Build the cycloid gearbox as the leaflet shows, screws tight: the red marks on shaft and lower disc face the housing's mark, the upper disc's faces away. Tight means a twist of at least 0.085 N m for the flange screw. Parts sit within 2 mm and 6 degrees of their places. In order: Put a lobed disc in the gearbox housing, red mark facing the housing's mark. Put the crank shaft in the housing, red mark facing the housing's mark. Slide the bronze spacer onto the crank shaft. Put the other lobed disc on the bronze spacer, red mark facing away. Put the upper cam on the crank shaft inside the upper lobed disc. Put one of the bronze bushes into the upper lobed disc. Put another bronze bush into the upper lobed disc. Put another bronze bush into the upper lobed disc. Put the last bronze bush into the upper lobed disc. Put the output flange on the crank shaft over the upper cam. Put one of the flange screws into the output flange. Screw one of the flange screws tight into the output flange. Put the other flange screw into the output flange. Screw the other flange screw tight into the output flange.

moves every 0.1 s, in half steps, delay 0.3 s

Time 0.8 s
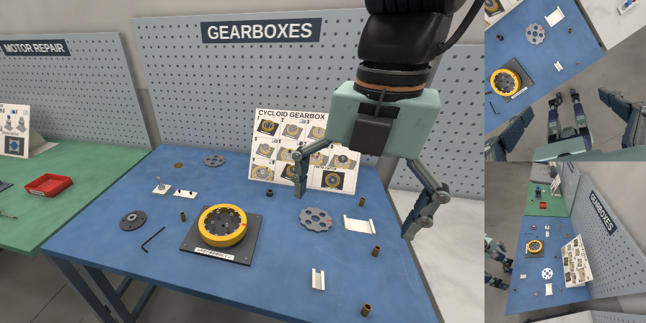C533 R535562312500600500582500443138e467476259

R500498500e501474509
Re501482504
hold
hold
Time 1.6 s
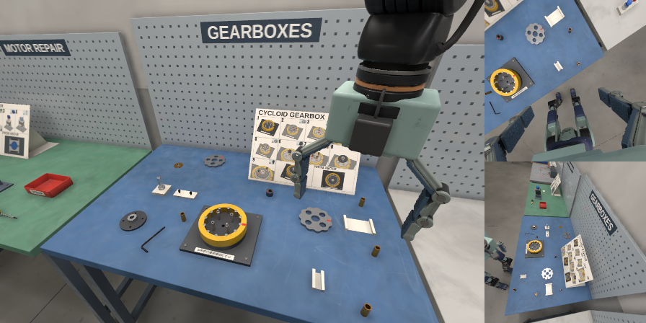C533 R535562312500600500582500443138e468467262

B504508505
B506512508
B508516510
B510520512
B511524514
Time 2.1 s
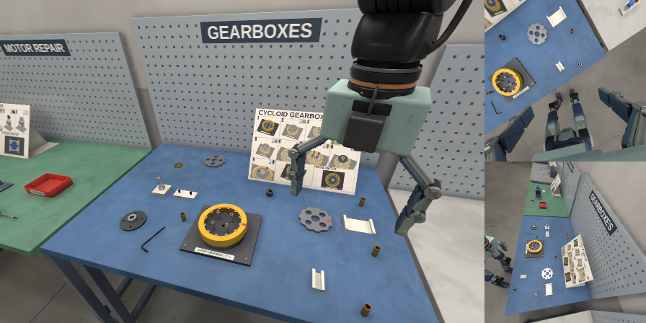C533 R534562315500600500583500444138e467467263

B513527516
B514531519
B515533520
B517535522
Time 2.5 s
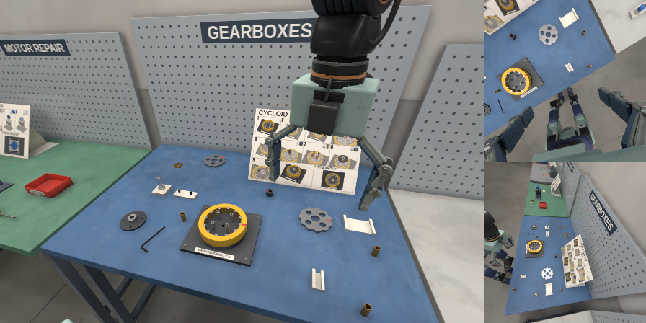C533 R527562325500600500584500446138e462467271

B518536522
B518537523
B517538523
B517538524
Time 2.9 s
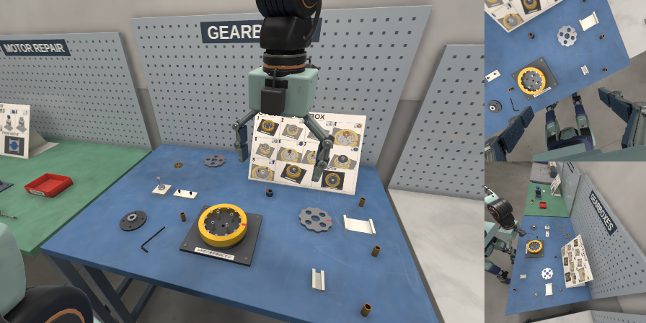C533 R511562345500600500588500452138e451467285

B518537523
B518537523
B517536522
B516534521
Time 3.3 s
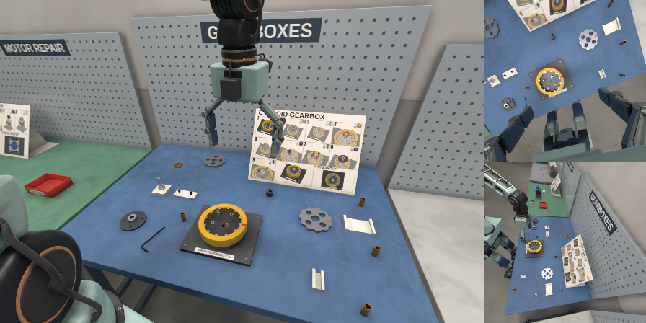C533 R494562364500600500591500459138e439467300

B515531519
B513528517
B512525515
B510522514
